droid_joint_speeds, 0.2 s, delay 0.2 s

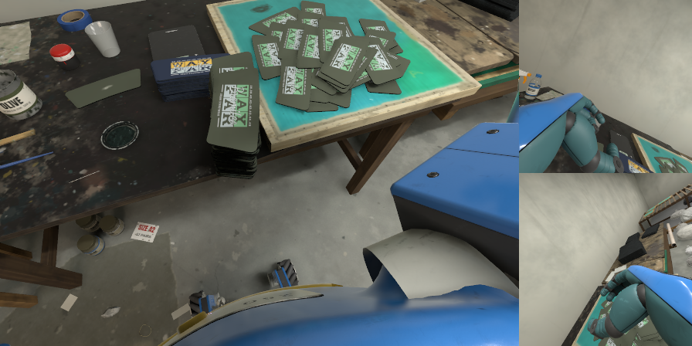R joints 50 71 7 139 44 -115 142, 487 -310 487, 93 28 -24, 26 -96 -12, 46, tips 15 16 125, 21 77 126, 4 77 125. L joints 9 53 17 128 64 -51 79, 550 257 317, 45 -84 -30, -89 -43 -13, 26, tips 16 -16 108, 17 -71 108, 6 -44 74. Torso joints 486. Base. Head -19 59. Camera 114 -23 521, 49 -17 -86, -33 -94 0

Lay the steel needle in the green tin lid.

[-0.47, 0.11, 0.32, -0.08, 0.99, 0.19, 0.36, 0.69, 0.000, -0.003, 0.000, 0.000, -0.015, 0.000, 0.000, -0.019, 0.000, -0.16, 0.32, 0.02, 0.09, -0.16, -0.22, -0.23, 0.92, 0.006, -0.018, -0.004, -0.003, 0.010, 0.001, 0.000, 0.000, 0.000, -0.002, 0.000, 0.000, 0.00, 0.00, 0.00]
